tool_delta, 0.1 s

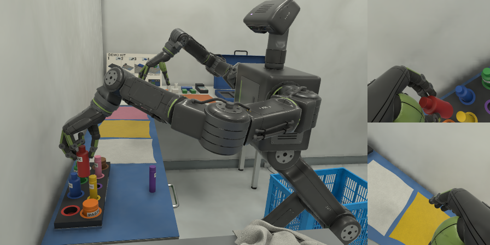R -115 261 1312, 0 100 0, -99 0 -17, 96, tips 15 -12 123, 21 106 124, 4 106 125, -13 107 122, -28 104 102. L -254 344 728, 0 100 0, 99 0 17, 25, tips 15 -25 124, 24 -65 125, 6 -64 126, -10 -43 56, -22 -42 51. Base. Camera 1321, 2 32 95, 100 -5 0

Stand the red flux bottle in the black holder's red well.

R500500500 L475475510501500500485t501487496i499506498m500507498r499501499l500500500 B500500500
